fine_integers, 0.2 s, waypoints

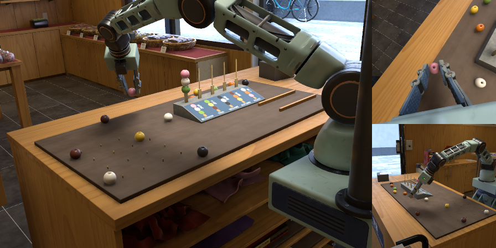R 788 51 114, 43 -40 -81, -67 -74 0, 28. Base. Camera -355 725 468, 73 -58 -35, -63 -77 -5
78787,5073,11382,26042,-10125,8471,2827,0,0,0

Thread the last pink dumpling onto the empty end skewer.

78791,5030,11429,26048,-10134,8445,2241,-6,-3381,1
